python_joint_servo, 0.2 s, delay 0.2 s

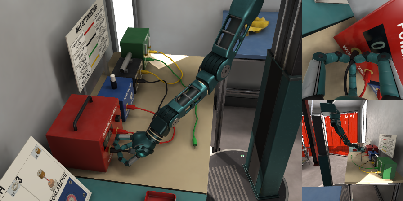R joints -36 29 48 -10 -28 101, 634 263 52, 84 -26 -47, -3 -90 44, 13, tips 0 -16 134, 12 7 134, -12 7 132. Torso joints 789. Base. Camera 545 1099 943, -5 -78 -62, -99 10 -5
arm.servo_j([-0.625, 0.507, 0.842, -0.183, -0.493, 1.759])
arm.gripper.move(0.013)
arm.move_thumb(0.000, -0.016, 0.134)
arm.move_index(0.012, 0.007, 0.134)
arm.move_middle(-0.012, 0.007, 0.132)
torso.move(0.789)
base.move(0.000, 0.000, 0.000)

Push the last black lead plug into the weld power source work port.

arm.servo_j([-0.596, 0.551, 0.761, -0.146, -0.449, 1.711])
arm.gripper.move(0.009)
arm.move_thumb(0.000, -0.015, 0.135)
arm.move_index(0.010, 0.005, 0.133)
arm.move_middle(-0.010, 0.006, 0.134)
